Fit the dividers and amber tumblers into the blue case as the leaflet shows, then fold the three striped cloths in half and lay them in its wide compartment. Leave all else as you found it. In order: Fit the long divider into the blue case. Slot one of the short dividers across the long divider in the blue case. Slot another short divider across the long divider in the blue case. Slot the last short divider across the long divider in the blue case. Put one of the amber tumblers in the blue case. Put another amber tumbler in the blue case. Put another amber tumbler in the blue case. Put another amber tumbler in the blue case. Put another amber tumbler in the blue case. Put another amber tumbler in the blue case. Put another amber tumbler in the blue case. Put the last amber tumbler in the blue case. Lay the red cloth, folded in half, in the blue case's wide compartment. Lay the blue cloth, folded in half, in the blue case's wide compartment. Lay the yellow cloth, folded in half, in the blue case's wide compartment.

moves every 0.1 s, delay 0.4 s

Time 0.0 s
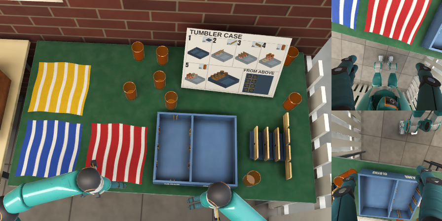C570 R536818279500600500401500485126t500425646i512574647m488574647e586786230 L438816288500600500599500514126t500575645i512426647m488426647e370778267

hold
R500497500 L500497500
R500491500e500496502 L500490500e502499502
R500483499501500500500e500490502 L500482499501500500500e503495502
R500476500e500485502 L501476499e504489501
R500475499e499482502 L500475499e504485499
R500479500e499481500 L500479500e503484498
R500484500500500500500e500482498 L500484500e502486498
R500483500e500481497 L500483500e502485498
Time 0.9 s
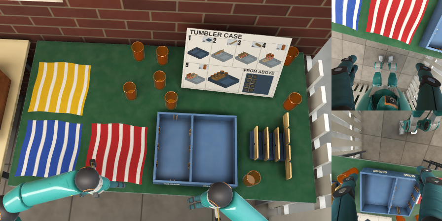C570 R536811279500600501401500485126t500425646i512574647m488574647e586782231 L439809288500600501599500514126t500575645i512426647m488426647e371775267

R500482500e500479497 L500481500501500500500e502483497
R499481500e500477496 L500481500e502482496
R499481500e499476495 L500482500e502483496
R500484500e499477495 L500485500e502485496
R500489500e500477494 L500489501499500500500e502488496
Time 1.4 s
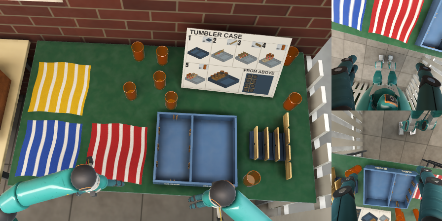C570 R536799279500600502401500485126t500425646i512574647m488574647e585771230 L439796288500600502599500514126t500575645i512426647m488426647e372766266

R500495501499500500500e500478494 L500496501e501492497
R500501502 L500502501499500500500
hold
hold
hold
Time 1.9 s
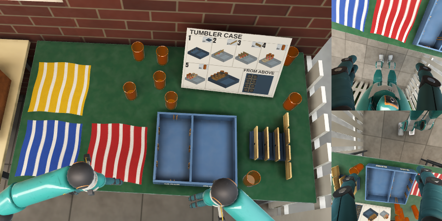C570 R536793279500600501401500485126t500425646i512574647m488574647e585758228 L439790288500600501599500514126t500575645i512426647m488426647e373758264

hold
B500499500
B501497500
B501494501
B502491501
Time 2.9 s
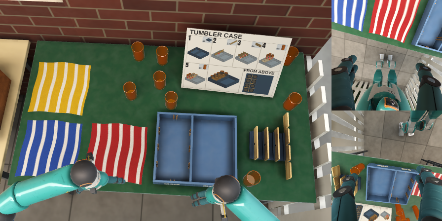C570 R539793281500600501401500485126t500425646i512574647m488574647e588758229 L442791290500600500599500515126t500575645i512426647m488426647e376759265

B506475503
B507473503
R500500500 B507471503
B507469504
B507467504
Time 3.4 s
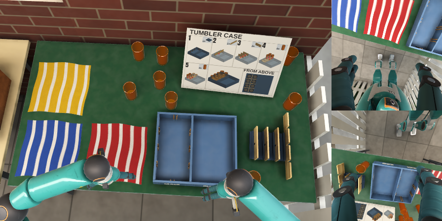C570 R549793286500600501401500484126t500425646i512574647m488574647e599758235 L452791294500600500599500516126t500575645i512426647m488426647e386759269

B508465504
B509464504
B509463504
B509463504
B509462504
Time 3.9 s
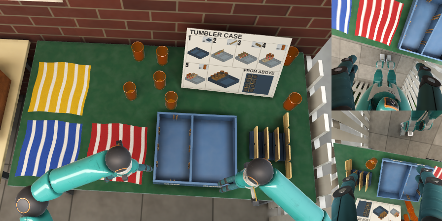C570 R564793294500600501402500482126t500425646i512574647m488574647e615758244 L467791301500600500599500517126t500575645i512426647m488426647e402759274

B509461505
B509461505
B509461504
B509461504
B509462504
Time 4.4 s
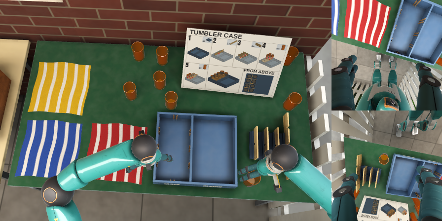C570 R582793304500600501402500481126t500425646i512574647m488574647e633758255 L485791309500600500598500519126t500575645i512426647m488426647e420759282

B509462504
B509463504
B508464505
B508466504
B508468504
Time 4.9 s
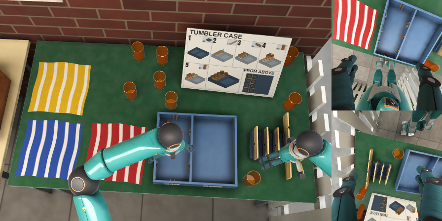C570 R600793315500600501402500479126t500425646i512574647m488574647e653758266 L503791318500600500598500520126t500575645i512426647m488426647e439759289

L499500500 B507469504
B506471503
B506473503
B506475503
B506477503
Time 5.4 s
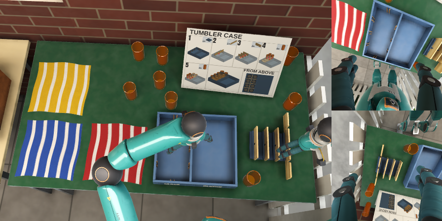C570 R616793324500600500403500477126t500425646i512574647m488574647e669758276 L518791326500600500598500522126t500575645i512426647m488426647e455759296

B505480502
B504483502
B503486501
B502488501
B502491501
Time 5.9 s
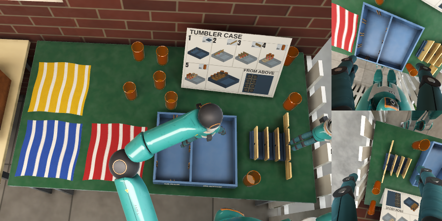C570 R627794331500600500403500476126t500425646i512574647m488574647e681758283 L530791332500600500597500523126t500575645i512426647m488426647e466759301

B502494501
hold
hold
hold
hold
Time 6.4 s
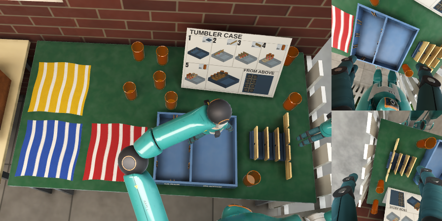C570 R632794334500600501403500476126t500425646i512574647m488574647e686758287 L535791334500600500597500523126t500575645i512426647m488426647e471759304

hold
hold
hold
Rt500501500i500499500m500499500 L498500500500499500500
Rt500509500i500491500m500491500 L489502500500496500500e489496494
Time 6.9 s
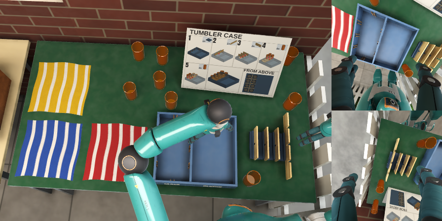C570 R632793334500600501403500476126t500425646i512574647m488574647e686758287 L534791334500600500597500523126t500575645i512426647m488426647e471759304

Rt500512500i500488500m500488500 L477504499500492500500e478490487
Rt500511500i500489500m500489500 L464505499500487500500e469487480
Rt500508499i500490499m500490499 L455506499500484500500e464491476
Rt500507500i500489500m500489500 L452506499500483500500
Rt500506500i500489500m500489500 L452508499499483500500
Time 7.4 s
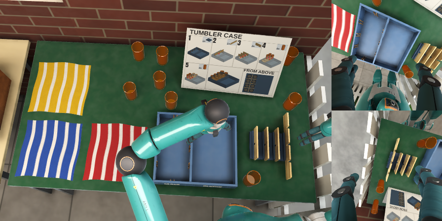C570 R632794334500600501403500476116t500433646i512566647m488566647e686758287 L530792334500600500596500529126t500575645i512426647m488426647e467757301

Rt500506500i500488500m500488500 L452509499500483500500
Rt500507500i500489500m500489500 L452508499500483500500
Rt500508500i500489500m500489500 L452507499500482500500
Rt500508500i500488500m500488500 L452507500500482501500
Rt500508500i500488500m500488500 L452507499500483501500
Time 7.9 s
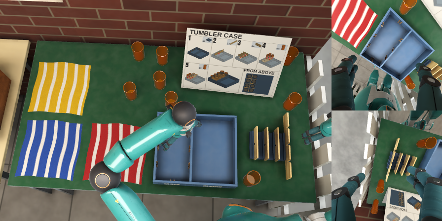C570 R632794334500600500403500476089t500444646i512550647m488550647e686758287 L504796334500600500582500558126t500575645i512426647m488426647e448757288

Rt500509500i500488500m500488500 L453507499500483500500
Rt500509500i500488500m500488500 L452507499500483500500
Rt500509500i500488500m500488500 L452508499500483501500
Rt500512500i500494500m500494500 L452508499500483501500e488501480
Rt500512500i500495500m500495500 L452507500500482500500e490501480
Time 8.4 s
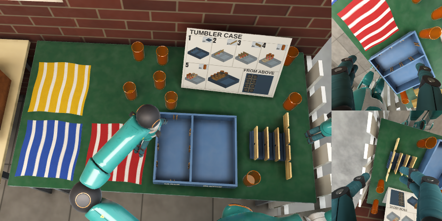C570 R632793334500600501403500476061t500455646i512533647m488533647e686758287 L478800333500600500558500582126t500575645i512426647m488426647e435760274

Rt500512500 L452507499500482500500e492500483
Rt500502499i500496499m500496499 L453508499500483501500
Rt500508498i500492498m500492498 L458505499500485501500
Rt500503499i500499499m500499499 L464506499500487500500
Rt500509498i500496499m500496499 L472505499500490501500
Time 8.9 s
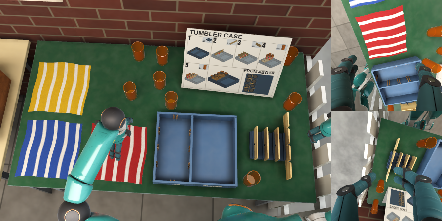C570 R632794334500600500403500476034t500471646i512522647m488522647e686758287 L451805332501600500528500596126t500575645i512426647m488426647e428761263

Rt500501501i500504501m500504501 L481503500500493501500
L490501500
hold
hold
hold
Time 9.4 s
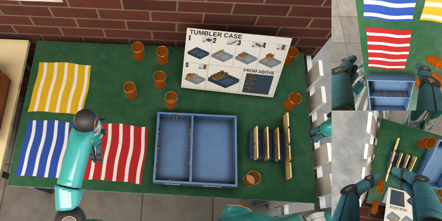C570 R632793334500600501403500476022t500479644i512518646m488518646e686758287 L433807332500600500506500600126t500575645i512426647m488426647e427763259

hold
R500501500
R500502501500501500500
R501503501
R501504502500502500500
R501506502500502500500
R501507502500503500500
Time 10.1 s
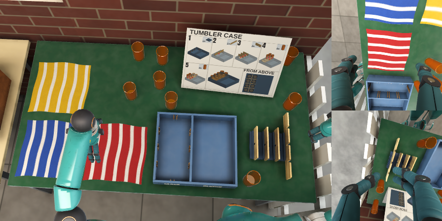C570 R632794334500600501403500476027t500477646i512521646m488521646e686758287 L433807332500600500505500600126t500575645i512426647m488426647e426763259

R501508502501503500500
R501510503501503500500
R501511504500504499500
R500512504500504499500e502503503
R500512504500504500500e502506504
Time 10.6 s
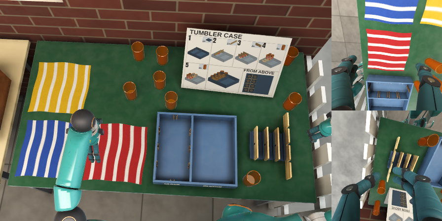C570 R633797335500600501402500481027t500477646i512521646m488521646e686759286 L433807332500600500505500600126t500575645i512426647m488426647e426763259

R499513504501504501500
R499516504500504501500
R499517504500505500500e501506504
R498515504500504500500e501507504
R497515504500504501500e501507504
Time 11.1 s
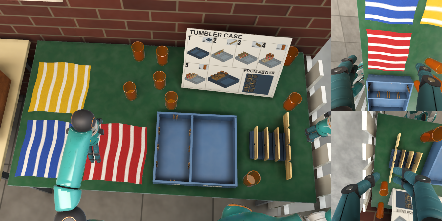C570 R633802337501600502401501487027t500477646i512521647m488521646e687761287 L433807332500600500505500600126t500575645i512426647m488426647e426763259

R497517503500504500500e500506505
R495516503500503500500e500505505
R495516502500503500500e500505505
R494515502500503501500e500506505
R494515502500503501500e499504505
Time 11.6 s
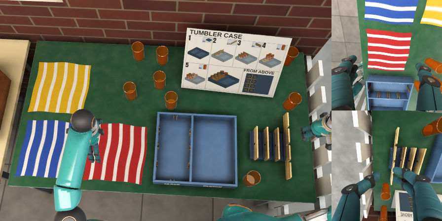C570 R632811339500600501400500496027t500477646i512521647m488521647e687764289 L433807332500600500505500600126t500575645i512426647m488426647e426763259

R494515502e498503506
R493513501500502500500e498502506
R493513501500502500500e498499505
R493512500499502500500e497499506
R494510500e498500505
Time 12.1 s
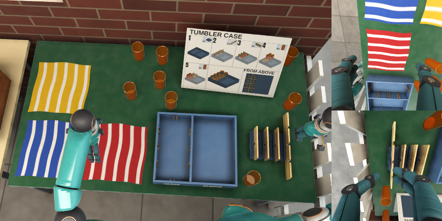C570 R629821341500600501400500501027t500477646i512521647m488521647e686766292 L433807332500600500505500600126t500575645i512426647m488426647e426763259

R494510499500501500500e498502505
R495509499e498500504
R495509499500501500500e498499504
R495507499e499500503
R496506499e498499503
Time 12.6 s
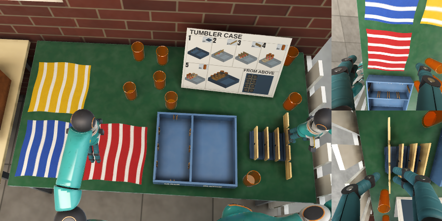C570 R625827341500600500400500504027t500477646i512521647m488521647e685767296 L433807332500600500505500600126t500575645i512426647m488426647e426763259

R496505499499501500500e498497503
R497503499
R498503499
hold
R499501500
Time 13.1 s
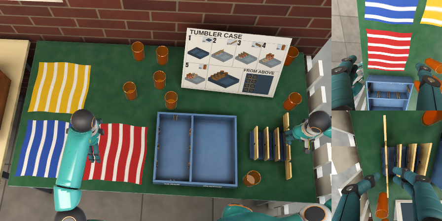C570 R623831340500600500400500506027t500477646i512521647m488521647e684766298 L433807332500600500505500600126t500575645i512426647m488426647e426763259

hold
hold
hold
R501501500t500501500
R501504500t500506498i500496499m500496499
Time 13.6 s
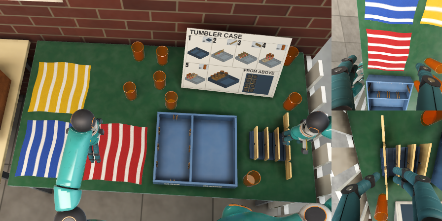C570 R622832340500600500400500506027t500477646i512521647m488521647e683767299 L433807332500600500505500600126t500575645i512426647m488426647e426763259

R501506500t500503500i500498500m500498500
R500506500t500505499i500496499m500496499
R501505500t500511496i500491497m500491497
R501505500t500501500i500499500m500499500
R501506500t500506498i500495499m500495499
R501506500t500497502i500503502m500503502
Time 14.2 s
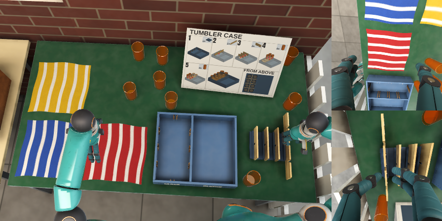C570 R622834340500600500400500506021t500481645i512519646m488519646e684767299 L433807332500600500505500600126t500575645i512426647m488426647e426763259

R501505501t500503500i500498500m500498500
R500505501t500495502i500503501m500503501
R500506500i500502501m500502501
R501506500
R501505500t500498501
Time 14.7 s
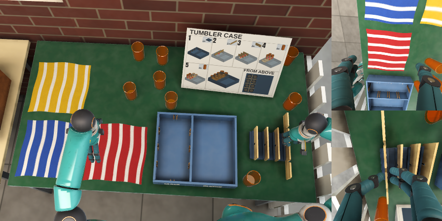C570 R623837340500600500400500506012t500486644i512515646m488515646e684768299 L433807332500600500505500600126t500575645i512426647m488426647e426763259

R501505500
R500506500
R500506500
R500506500
R500506500
